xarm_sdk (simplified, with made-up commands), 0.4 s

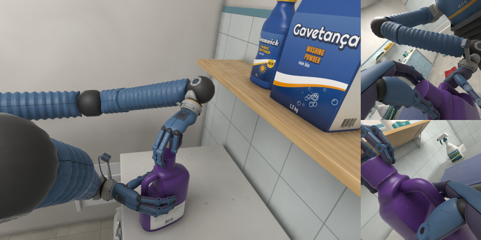R 761 6 147, 95 28 -10, 28 -96 0, 116, tips 15 -27 139, 23 111 142, 6 111 142, -11 112 137. L 768 -4 268, -21 -21 -96, 68 68 -29, 56, tips 13 -5 145, 24 -76 144, 5 -76 144, -10 -36 57. Camera 646 -496 675, 26 84 -48, 96 -25 8
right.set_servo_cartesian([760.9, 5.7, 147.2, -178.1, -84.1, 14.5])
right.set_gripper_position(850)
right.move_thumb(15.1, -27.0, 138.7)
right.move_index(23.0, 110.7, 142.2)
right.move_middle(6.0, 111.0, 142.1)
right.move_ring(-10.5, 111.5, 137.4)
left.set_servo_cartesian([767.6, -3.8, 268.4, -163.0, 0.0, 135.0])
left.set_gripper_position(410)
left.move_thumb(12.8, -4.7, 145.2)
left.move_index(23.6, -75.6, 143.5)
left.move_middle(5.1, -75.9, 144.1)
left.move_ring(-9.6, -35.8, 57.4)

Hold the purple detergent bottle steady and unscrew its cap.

right.set_servo_cartesian([760.9, 5.7, 147.4, -178.0, -84.2, 14.3])
right.set_gripper_position(801)
right.move_thumb(15.2, -20.1, 141.2)
right.move_index(23.0, 102.4, 142.2)
right.move_middle(6.0, 102.8, 142.1)
right.move_ring(-10.5, 103.3, 137.4)
left.set_servo_cartesian([767.5, -3.8, 269.4, -163.1, -0.1, 135.0])
left.set_gripper_position(299)
left.move_thumb(16.2, -54.1, 142.8)
left.move_index(20.0, -43.9, 132.7)
left.move_middle(5.6, -45.7, 131.3)
left.move_ring(-9.1, -35.2, 57.9)
